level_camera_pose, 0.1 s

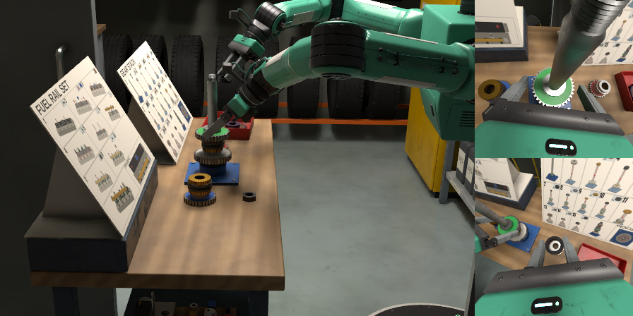R -30 435 1777, -61 73 -32, -46 0 89, 36. L -55 524 1563, -68 71 20, 27 0 96, 103. Camera 1540, 0 36 93, 100 -1 0
R492609694439573468454500589036 L486631641432571520527500596103

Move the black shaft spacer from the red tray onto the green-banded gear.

R491601686442572463447501585026 L493625638
